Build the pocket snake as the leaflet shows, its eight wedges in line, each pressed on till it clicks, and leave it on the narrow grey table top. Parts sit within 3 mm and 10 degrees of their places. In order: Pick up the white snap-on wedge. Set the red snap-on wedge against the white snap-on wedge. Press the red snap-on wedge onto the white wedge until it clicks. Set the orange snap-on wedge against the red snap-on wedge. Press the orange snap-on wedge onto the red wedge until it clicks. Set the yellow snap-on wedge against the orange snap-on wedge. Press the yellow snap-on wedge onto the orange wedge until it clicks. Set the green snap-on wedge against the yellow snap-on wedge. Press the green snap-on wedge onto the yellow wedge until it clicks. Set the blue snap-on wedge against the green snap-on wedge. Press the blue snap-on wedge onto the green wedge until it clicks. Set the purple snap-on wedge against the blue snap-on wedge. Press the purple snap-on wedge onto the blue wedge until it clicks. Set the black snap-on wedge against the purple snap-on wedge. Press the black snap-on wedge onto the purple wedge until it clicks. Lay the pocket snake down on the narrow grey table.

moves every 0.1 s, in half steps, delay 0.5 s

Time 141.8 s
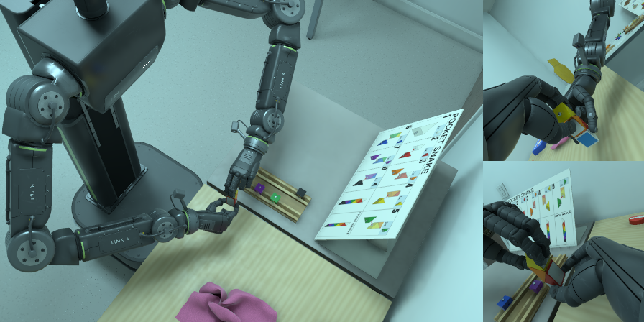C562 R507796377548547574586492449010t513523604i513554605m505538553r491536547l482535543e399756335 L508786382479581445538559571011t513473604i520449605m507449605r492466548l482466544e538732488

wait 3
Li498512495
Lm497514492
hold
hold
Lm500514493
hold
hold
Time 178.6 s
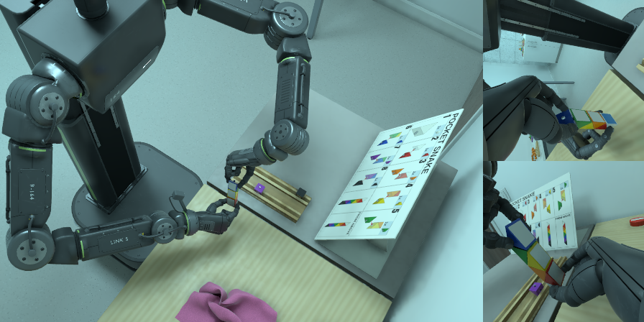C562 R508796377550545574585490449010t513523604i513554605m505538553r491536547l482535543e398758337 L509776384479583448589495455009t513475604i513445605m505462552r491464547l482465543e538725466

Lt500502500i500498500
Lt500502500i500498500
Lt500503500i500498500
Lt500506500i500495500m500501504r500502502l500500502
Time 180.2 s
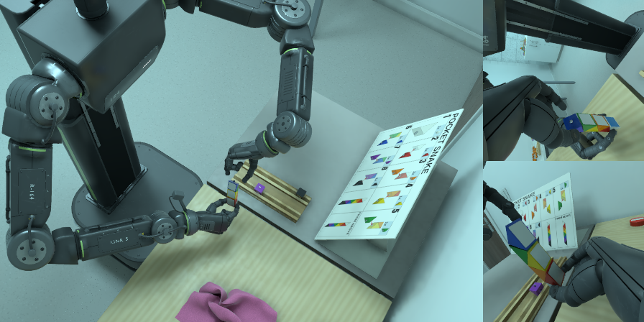C562 R508796377550545574585490449010t513523604i513554605m505538553r491536547l482535543e398758337 L510770387480583449592498460020t512484604i512437605m505464562r492466555l482467549e540720472

L499502504519408559500
L498502502519410557500e485526571
L498502502518416553500
L498500502513434542500
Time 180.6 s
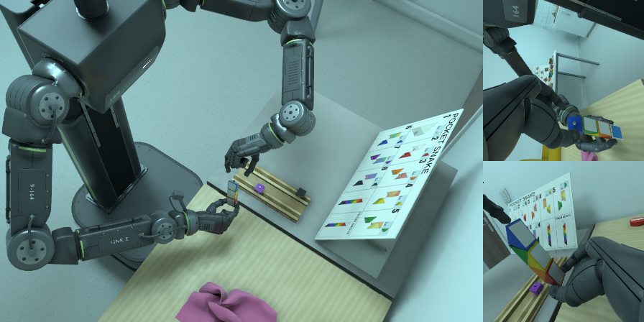C562 R508796377550545574585490449010t513523604i513554605m505538553r491536547l482535543e398758337 L511769388479583448596526503021t512484604i512437605m505463562r492466555l482467550e539726484

L498498502508454529500
L498498500503474516500
hold
hold
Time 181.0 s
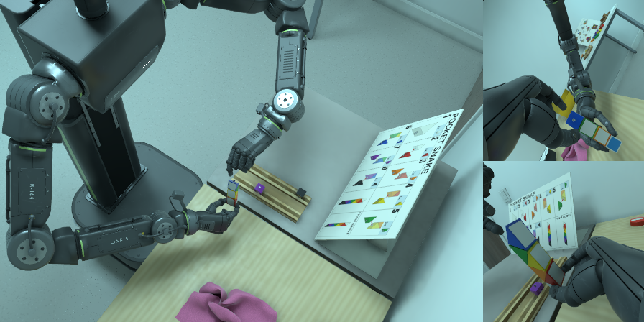C562 R508796377550545574585490449010t513523604i513554605m505538553r491536547l482535543e398758337 L511770389480582447566552555021t512484604i512437605m505463562r492466555l482467550e537730496

hold
hold
hold
hold
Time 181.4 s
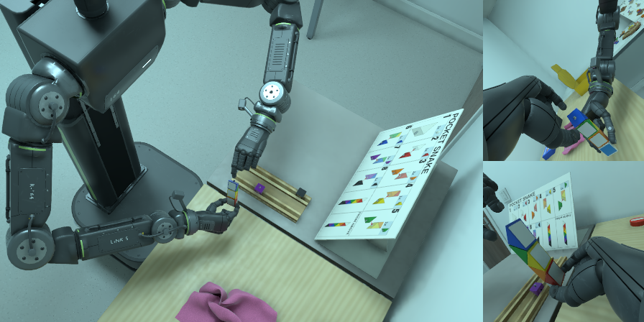C562 R508796377550545574585490449010t513523604i513554605m505538553r491536547l482535543e398758337 L511770389480582446539557572021t512484604i512437605m505463562r492466555l482467550e537729500

L496500501
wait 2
L498498500
hold
Rt500514496
Lt500501500i500499500m500500501
Lt500507501i501493501m499500508
Lt500516501i503484501m498488529
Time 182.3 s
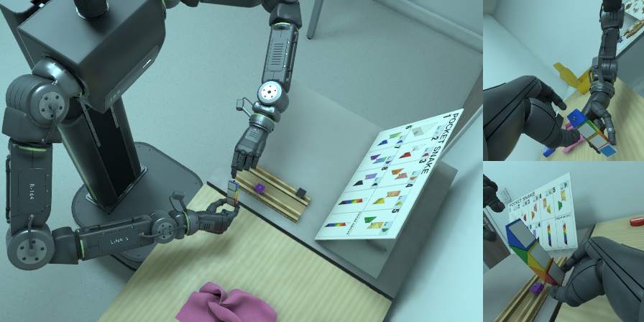C562 R508796377550545574585490449010t513523604i513554605m505538553r491536547l482535543e398758337 L511770389480582446539558572021t512484604i512437605m505463562r492466555l482467550e537729500

Lt500522499i506478499m498463540
Lt500520498i505484499m499451532
Li504491499m502463514
Li502495499m502480501
Lm502491499
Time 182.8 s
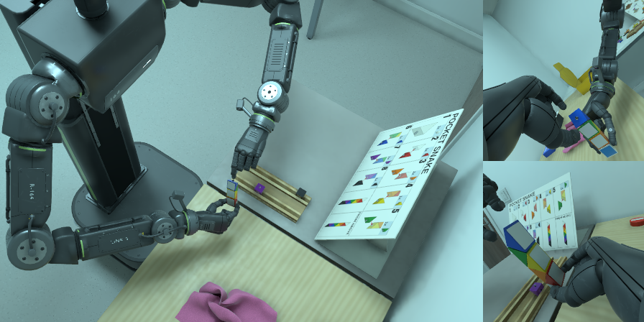C562 R508796377550545574585490449010t511524604i513554605m505538553r491536547l482535543e398758337 L511770389480582446539558572026t512487605i513433606m505464567r492466555l482467550e537729500

hold
Rt503514496 Lm500497500
L498500500t500495501i501506501m500508500
L496502499t500490501i501511501m500513500
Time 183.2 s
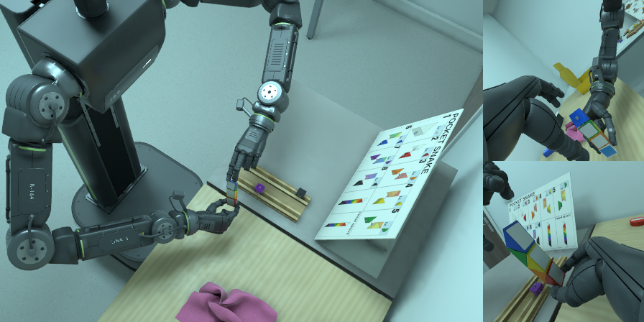C562 R508796377550545574585490449010t511524604i513554605m505538553r491536547l482535543e398758337 L511770389480582446539558572081t512510603i519412605m505416605r492466555l482467550e537729500

L493504497500500498500t500486501i500512501m500513501
L491506496499498496500t500488500i500511500m500513500
L490508494t500489500i500511500m500511500
L488510492497498497500t500495500i500509500m500505500
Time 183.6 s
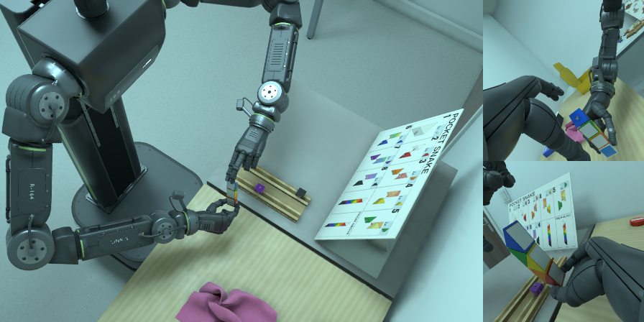C562 R508796377550545574585490449010t512523604i513554605m505538553r491536547l482535543e398758337 L511770389480582446539558572081t512510603i519411604m505411605r492466555l482467550e537729500

L488512490497498497500t500495500i500504500m500504500
L489516488t500496500
L492518490t501486499i499505500m500507499r500500499l501500499
L494520491500500498500t501500500i500501500m500501500r500500501l501500500
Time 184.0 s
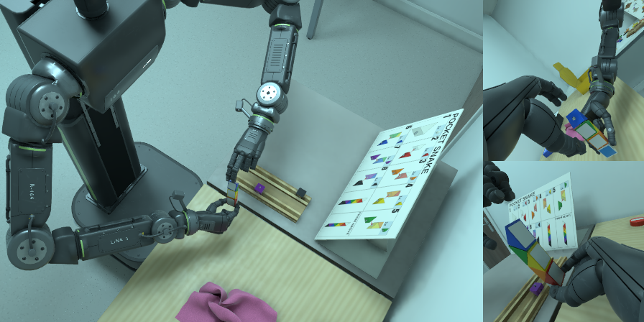C562 R508796377550545574585490449010t513523604i513554605m505538553r491536547l482535543e398758337 L510771388481582445539557572056t512495605i520426606m505428605r492466555l482467550e537729498

L494518493t500502500m500499500
L495516495r500500501l500500501
L497514497
L498510498
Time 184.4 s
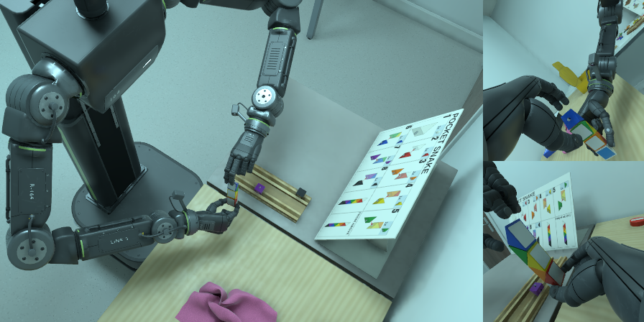C562 R508796377550545574585490449010t513523604i513554605m505538553r491536547l482535543e398758337 L508774386483581444539557572040t513486605i520433606m505434605r492466555l482467550e537731496

L498506498t500494500i500506500m500505500
Lt500489500i500511500m500510500
L498500500500500502500t500491499i500504499m500503499r500500499l500500499
Lt500499500i500502500m500501500l501500500
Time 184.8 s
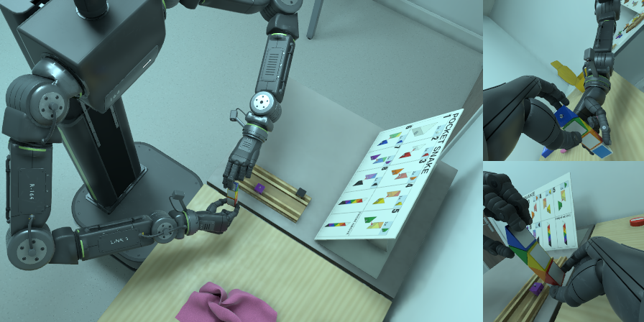C562 R508796377550545574585490449010t513523604i513554605m505538553r491536547l482535543e398758337 L508777384484581444540557572042t513488605i520433606m505434605r492466556l482467550e536734495

Lt500498500i500503500m500503500l501500500
Lt501490498i499507499m500506499l500500499
Lt500499500i500502500m500501500l499500500
L498498500500500498500t500497500i500505500m500504500
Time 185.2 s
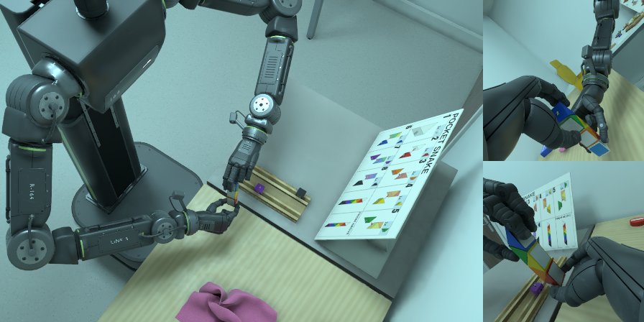C562 R508796377550545574585490449010t513523604i513554605m505538553r491536547l482535543e398758337 L508778384484581444539557572026t513480604i520441605m505441605r492466556l482467550e536735495

Lt499499501m500503501r500500501l500500501
Li500505500
Lt500501500m500504500
Lt500494498i500503499m500502499
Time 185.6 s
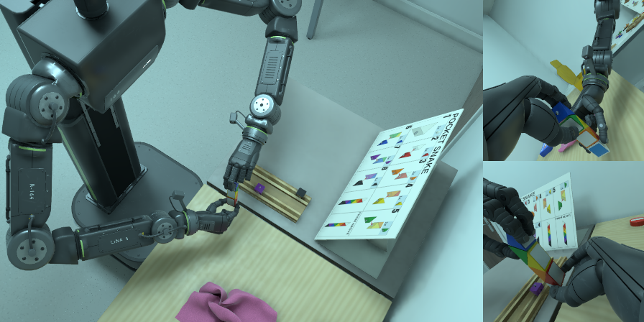C562 R508796377550545574585490449010t513523604i513554605m505538553r491536547l482535543e398758337 L508778384483581444539557572018t513475604i519445605m505444604r492466555l482467549e536735495

L498500502t502483494i499508497m499507497r500500498l500500498
Lt503472489i498512495m499511495l501500498
Lt504470487i498514495m499513494r500500497
Li497514494l501499498
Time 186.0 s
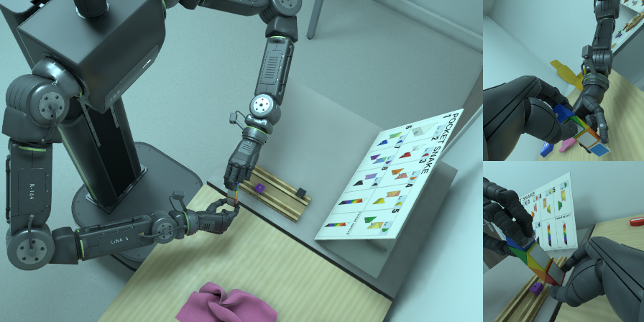C562 R508796377550545574585490449010t513523604i513554605m505538553r491536547l482535543e398758337 L508778384484581444539557572016t513476605i520448606m506446605r492466556l482467550e536735494

Lm499514493r500500498l501500498
Li497514494r500500498l500500498
Lt504473487r500500498l500500498
Lr500500498l500500498
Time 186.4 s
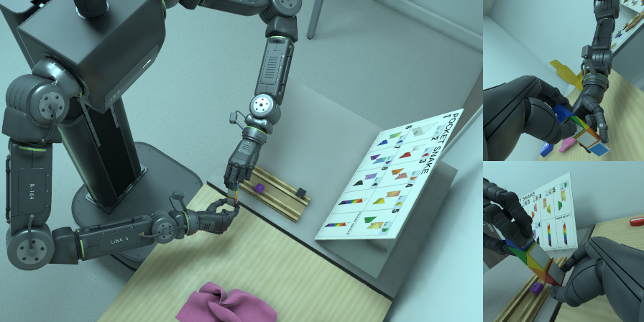C562 R508796377550545574585490449010t513523604i513554605m505538553r491536547l482535543e398758337 L508778384484581444540557572012t513472604i520449605m505447605r492466554l482467548e536735495

Lm501514493r500500498
Lr500500498l500500498
Lr500499498
Ll500499499
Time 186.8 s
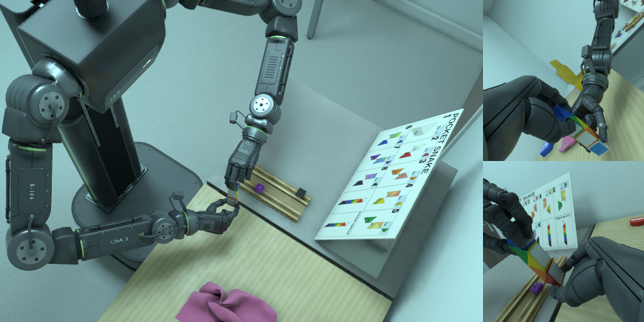C562 R508796377550545574585490449009t513524604i513554606m505538553r491536547l482535543e398758337 L508778384484581444540557572011t512472604i518450605m504447605r492466552l483467546e536734495

Lt503474488
Lr499499499
Ll500499499
hold
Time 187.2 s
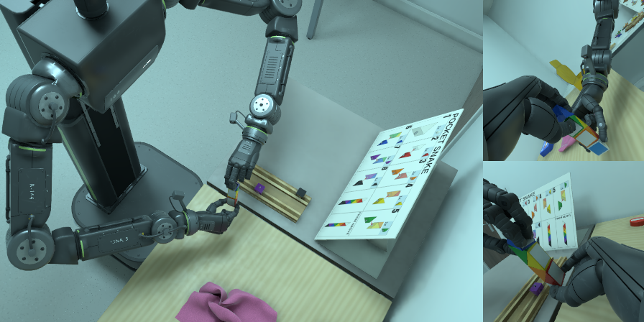C562 R508796377550545574585490449009t513524604i513554606m505538553r491536547l482535543e398758337 L508778384484582444540557572011t512472604i519449605m505447605r492466549l482467544e536734495

Lr500499499
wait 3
Lt502486495i500507498m499508497
Lt499500500i500501500m500501500
Lt500501500i500499500m500499500
Lt500501500i499498500m500498500
Lt500501499m500498499
Lt500502500i500498500m500498500
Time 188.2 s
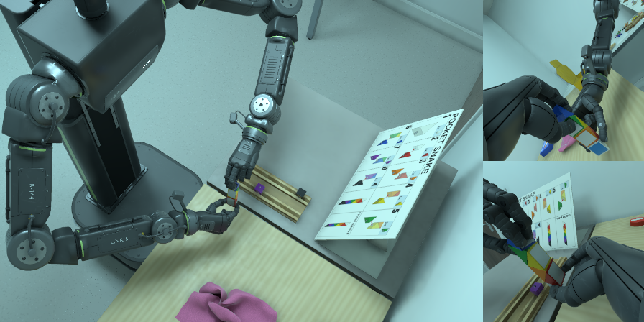C562 R508796377550545574585490449009t513524604i513554606m505538553r491536547l482535543e398758337 L508778384484582444540557572011t512472604i519449605m506447605r491464547l482465543e536734494

L498494502t500510500i500492500m500492500r500501503l500501503
L499486506t501510501i501490500m500492500
L501472516r500502504l500502505
L506460525m500498500r500501504l500500503
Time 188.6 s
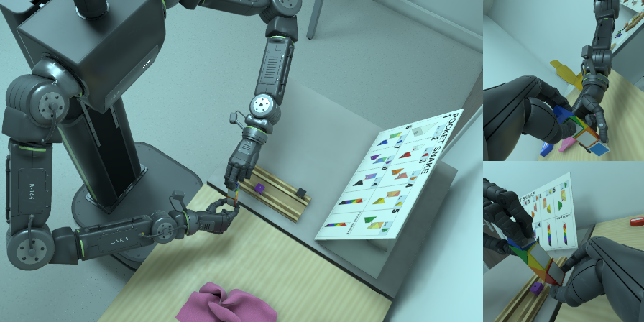C562 R508796377550545574585490449010t513524604i513554606m505538553r491536547l482535543e398758337 L508778384484581444540557572016t512474604i519447605m505445605r491464547l482465543e536735495

L506460529r500500503l500500503
L506466525r500500503
L502480518
L502490510r500500502l501500501
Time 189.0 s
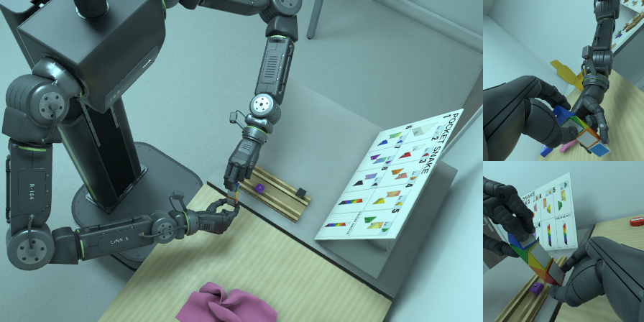C562 R508796377550545574585490449010t513524604i513554606m505538553r491536547l482535543e398758337 L508776385484581444540557572034t512484604i519438605m505437605r492466550l482466546e536733495

hold
Lr500500501
Ll500501501
hold
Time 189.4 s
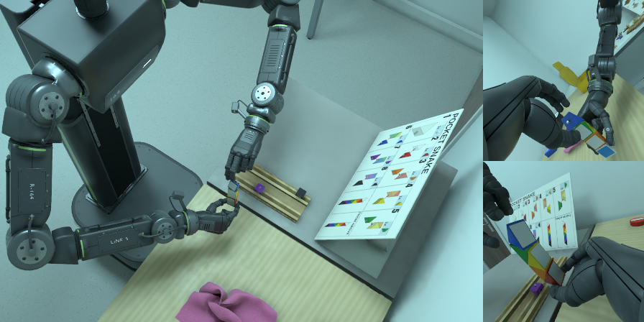C562 R508796377550545574585490449010t513524604i513554606m505538553r491536547l482535543e398758337 L509770389484581444539557572036t513485605i519437605m505436605r492466554l481466549e537728500

Lt500501500i500499500m500501500
Lt500506501i499492501m499507497
Lt500515501i497484501m499521483
Lt500521499i494479499m500526466
Lt500519498i495484498m500518466
Li496490498m501505478
Lm501501492
